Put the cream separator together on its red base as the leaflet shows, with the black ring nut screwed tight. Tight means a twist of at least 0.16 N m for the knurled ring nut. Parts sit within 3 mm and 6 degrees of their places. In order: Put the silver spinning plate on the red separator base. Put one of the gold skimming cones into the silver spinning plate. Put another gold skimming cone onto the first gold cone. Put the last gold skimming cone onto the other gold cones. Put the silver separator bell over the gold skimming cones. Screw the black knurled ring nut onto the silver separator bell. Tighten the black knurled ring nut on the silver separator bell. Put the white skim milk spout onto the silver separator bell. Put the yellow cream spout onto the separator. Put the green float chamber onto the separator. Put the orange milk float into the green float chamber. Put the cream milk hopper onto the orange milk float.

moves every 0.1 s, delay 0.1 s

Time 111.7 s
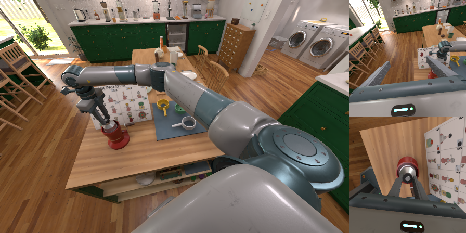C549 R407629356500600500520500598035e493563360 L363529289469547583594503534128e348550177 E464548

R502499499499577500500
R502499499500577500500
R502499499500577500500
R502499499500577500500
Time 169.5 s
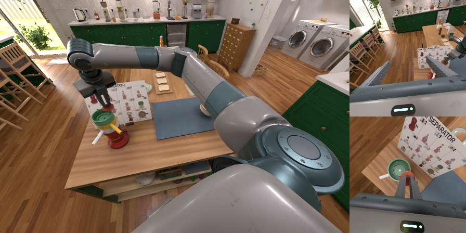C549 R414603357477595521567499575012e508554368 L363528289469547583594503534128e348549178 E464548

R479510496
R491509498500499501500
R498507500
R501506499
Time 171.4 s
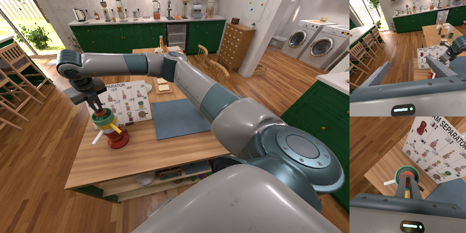C549 R407608356476595521565500576012e504556366 L363528289469547583594503534128e348549178 E464548

R502525500
R502528500
R502525500
R502519500
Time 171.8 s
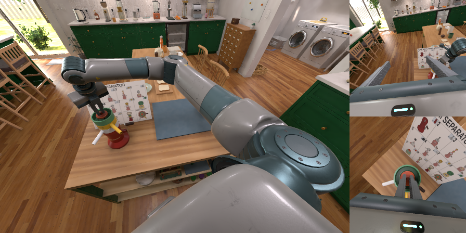C549 R407615356476595521565500576012e504561366 L363528289469547583594503534128e348549178 E464548

hold
hold
hold
hold
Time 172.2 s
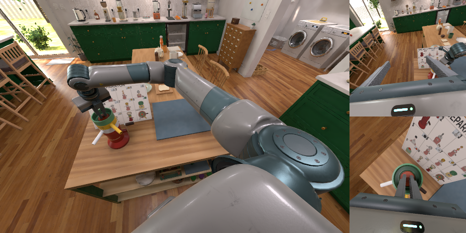C549 R407619356476595521565500576012e505563366 L363528289469547583594503534128e348549178 E464548

R501500500500500500516
hold
hold
hold
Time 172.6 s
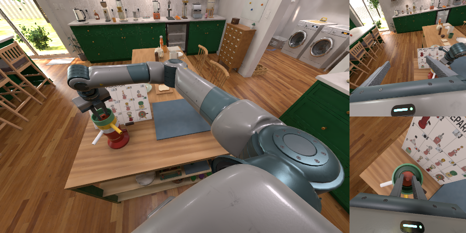C549 R407619356476595521565500576028e505563366 L363528289469547583594503534128e348549178 E464548

R502497499
R502488499
R503478500
R509469503
R518466507500501500500
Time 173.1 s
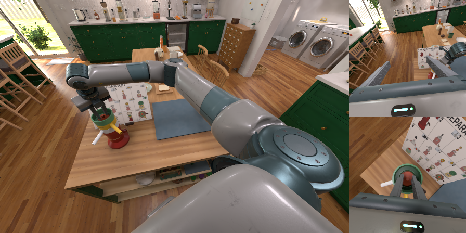C549 R407616356476595521565500576028e505560367 L363528289469547583594503534128e348549178 E464548

R535469515500503500500
R551476522500506500500
R564485527500508500500
R570492530500510500507
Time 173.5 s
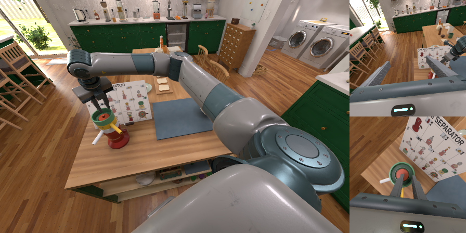C549 R417607361476595522568500573028e516556371 L363528289469547583594503534128e348549178 E464548

R573498531500511500500
R573501531500512500500
R573504531500512500500
R573506531500513500500
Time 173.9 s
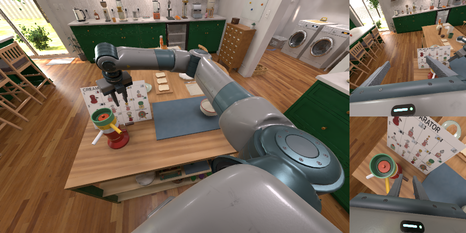C549 R438606370478594525576500565035e537557376 L363528289469547583594503534128e348549178 E464548

R573509531500512500500e569504503
R573510531500512500500
R573511531501512500500
R573512531501513499500
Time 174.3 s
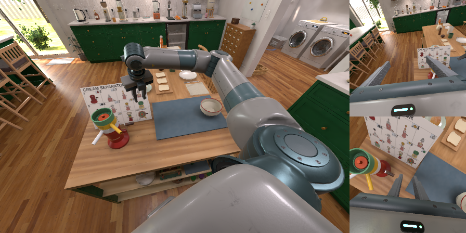C549 R460609380481594528584501555035e559559376 L363528289469547583594503534128e348549178 E464548

R572514531501513499500
R572515531500513499500
R571516530500512500500e565504483
R571517530500512500500e561501481
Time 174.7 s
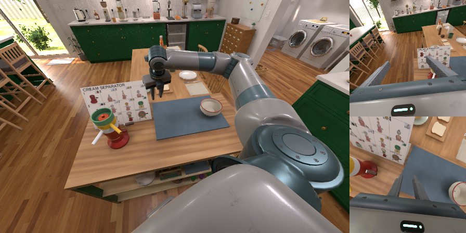C549 R482613390486594530590500543035e579561372 L363528289469547583594503534128e348549178 E464548

R571518530501512500500
R571519530501512500500
R571520529501512500500
R571521529501513500500
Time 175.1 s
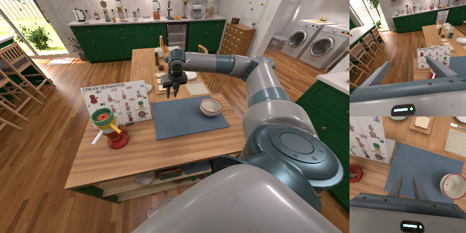C549 R503619399489594532595500531035e597561365 L363528289469547583594503534128e347549178 E464548

R570523529501513500500
R569524529501513500500
R568526528501512500500
R568528528500512500500
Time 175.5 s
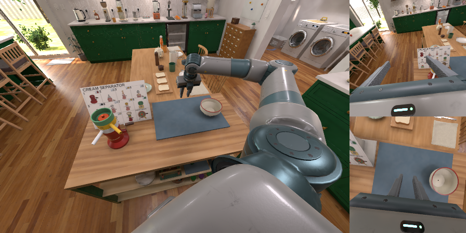C549 R525626409493594534598500518035e611562357 L363528289469547583594503534128e347549178 E464548

R566532527500512500500
R564535526501511499500e524497481
R557539523501509499500
R548540519501507499500
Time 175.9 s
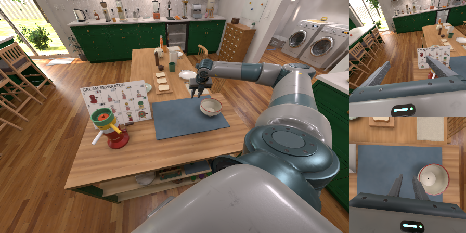C549 R542635416497594534600501507035e618561352 L363528289469547583594503534128e347549178 E464548

R534537513
R521531508
R511522504501501500500
R505515501
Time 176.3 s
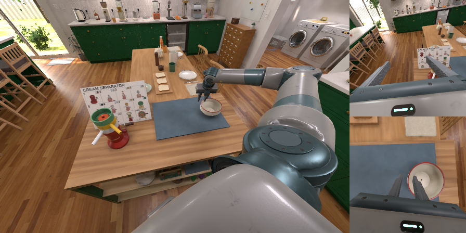C549 R555648422500594535600500501035e621563349 L363528289469547583594503534128e347549178 E464548

R502510499
R500506498
R500504498
R500502499
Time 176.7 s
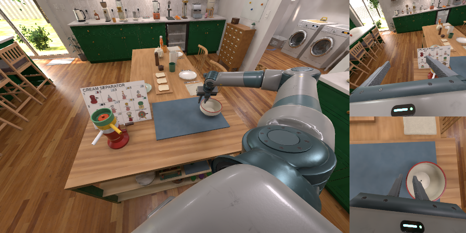C549 R556652422500594535600500500035e621563349 L363528289469547583594503534128e347549178 E464548

hold
hold
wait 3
R499499498
R498499498
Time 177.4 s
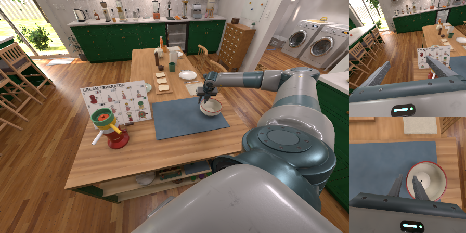C549 R556653422500594535600500500035e621563349 L363528289469547583594503534128e347549178 E464548

hold
hold
hold
hold
R500506499
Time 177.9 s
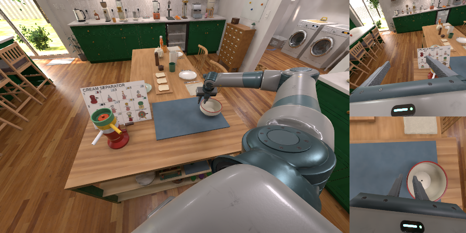C549 R555653422500594535600500500035e621564349 L363528289469547583594503534128e347549178 E464548

R500514499
R500523499
R500526499
R500523499
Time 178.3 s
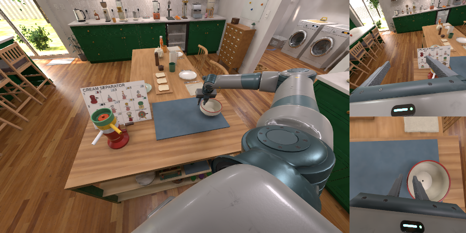C549 R555657422500594535600500500035e620565350 L363528289469547583594503534128e347549178 E464548

R500518499
hold
hold
hold
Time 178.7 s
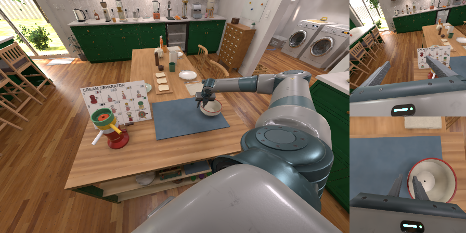C549 R555663422500594535600500500035e618567351 L363528289469547583594503534128e347549178 E464548

hold
R501499499500500500465
hold
hold
R500499499
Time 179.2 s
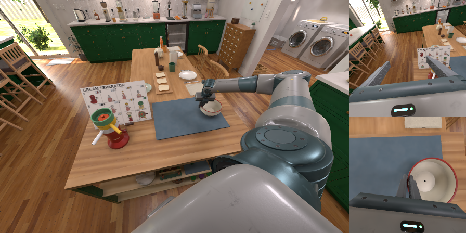C549 R555663422500594535600500500004e618567351 L363528289469547583594503534128e347549178 E464548

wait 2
R500489499
R499478498
R494460497500499500500
R487447492500497500500
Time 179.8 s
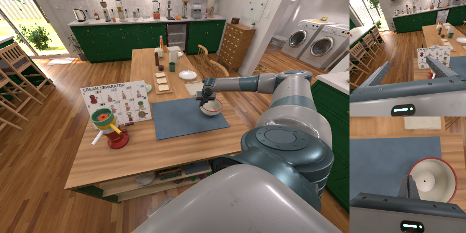C549 R555659421500594535600500501004e619566350 L363528289469547583594503534128e347549178 E464548

R477439487500495500500
R468437482500492500500
R459441478500490500500e492490508
R452446475500489500500e485493513
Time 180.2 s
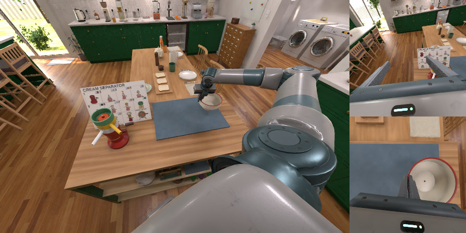C549 R548642418497594535600501506004e620563349 L363528289469547583594503534128e347549178 E464548

R447451472500488499500e480495517
R444455470500487499500e475497520
R442458469500487500500e471497522
R440461468500487500500e467498524
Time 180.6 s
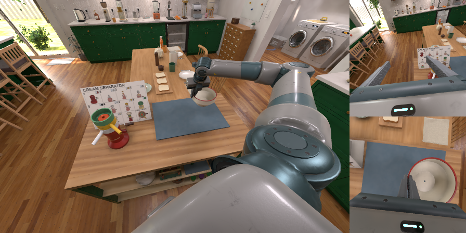C549 R530626409493594535598500520004e614560355 L363528289469547583594503534128e347549178 E464548

R439464467500487500500e461499526
R438467467500487500500e457498527
R437469466500487500500e454497527
R436470466500487500500e450497527
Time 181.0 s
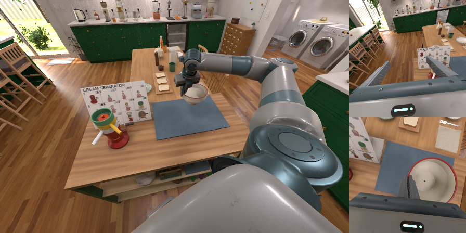C549 R511616399488594533594500533004e602560363 L363528289469547583594503534128e347549178 E464548

R436472465500487500500e446495526
R435473465500487500500e442494525
R435475465500488500500e438494523
R435476465500487500500e435492521 Le499503503
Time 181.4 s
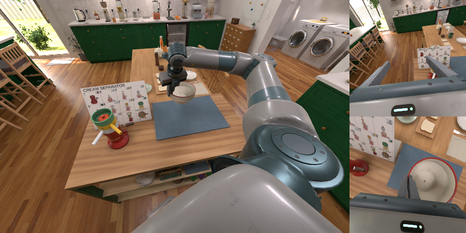C549 R493609390484594531590500544004e590559369 L363529289469547583594503534128e347549178 E464548

R435478465500487500500e435492518
R435479465501487500500e433490515
R434480464501488500500
R434480464501487500500
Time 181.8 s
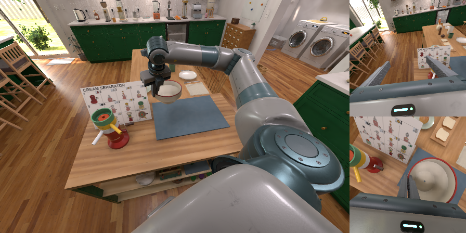C549 R473602380480594529583500556004e571556374 L363528289469547583594503534128e348549178 E464548

R434481463500487500500
R434482464500487500500
R434484463500487500500
R434485464501488501500
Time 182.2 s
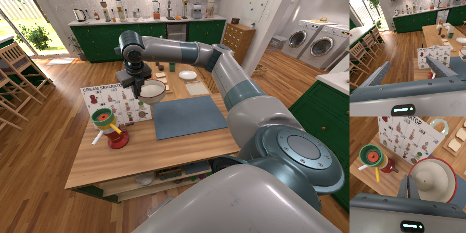C549 R452597369477594526575500567004e550553377 L363528289469547583594503534128e348549178 E464548

R434486463501487501500
R434487463501488501500e433488487
R434488463500487501500
R434489464500488500500
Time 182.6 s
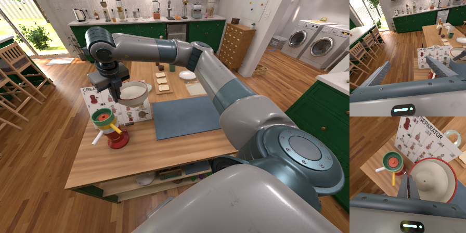C549 R432593358473594523565500576004e529550374 L363528289469547583594503534128e348549178 E464548

R434491464500488500500
R434494464501489500500
R438498466501491501500
R444501469501494501500
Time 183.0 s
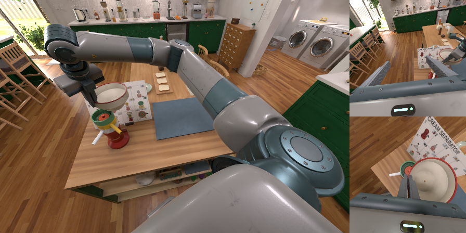C549 R411591347471594519555500584004e509547368 L363528289469547583594503534128e348549178 E464548

R457505476
R470508483
R484510490500499501500
R494509496
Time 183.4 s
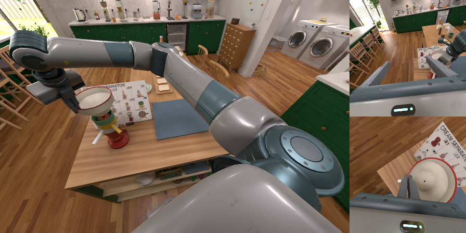C549 R396593339470594518552500586004e493547360 L363528289469547583594503534128e348549179 E464548

R500507499
R502505500
R502503500501500500500
R501502500
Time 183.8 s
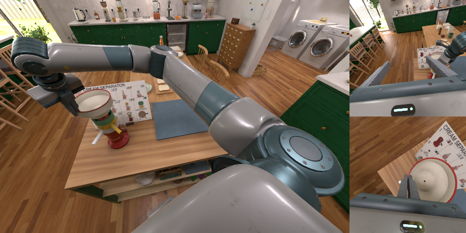C549 R396596339470594518551500586004e493549360 L363528289469547583594503534128e348549179 E464548

hold
hold
hold
hold
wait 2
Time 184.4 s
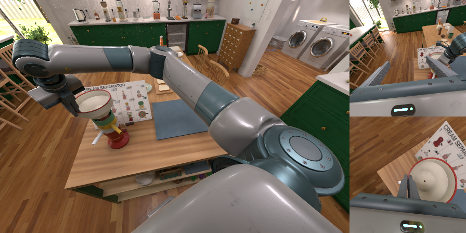C549 R396596339470594518551500586004e493549360 L363528289469547583594503534128e348549179 E464548

R504498500
hold
hold
hold
hold
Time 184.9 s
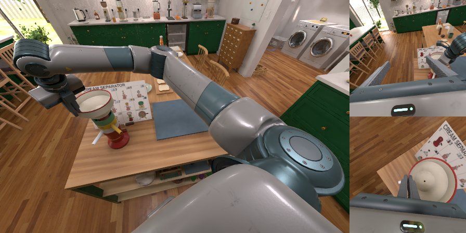C549 R396596339470594518551500586004e493549360 L363528289469547583594503534128e348549179 E464548

hold
R501506500
R501513500
R501518500
R502516500
R502510500
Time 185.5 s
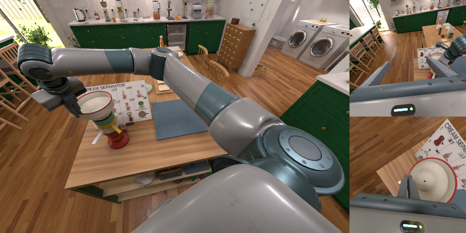C549 R396600339470594518551500586004e493552361 L363528289469547583594503534128e348549179 E464548

hold
R502501499
hold
hold
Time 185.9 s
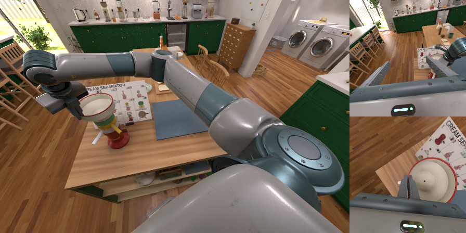C549 R396602339470594518551500586004e493553361 L363528289469547583594503534128e348549179 E464548

R502500499500500500522
hold
hold
hold
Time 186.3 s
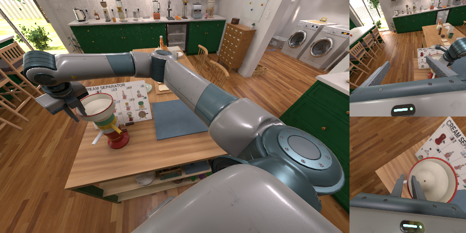C549 R396602339470594518551500586026e493553361 L363528289469547583594503534128e348549179 E464548

R502497500
R502489500
R502478500
R505467501
R512460502
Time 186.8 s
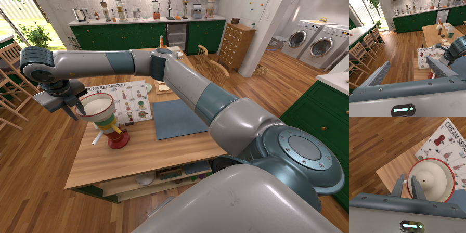C549 R396598339470594518551500586026e493550360 L363528289469547583594503534128e348549179 E464548

R527461506
R544466509
R560475513
R569482515499500500540
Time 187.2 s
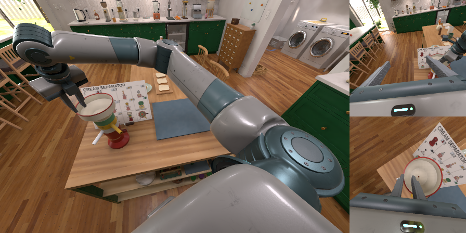C549 R406587342469593519551500586026e502544365 L363528289469547583594503534128e348549179 E464548

R574489515499500500540
R576494515499500499540
R576498515500500499540
R576501515500500499540
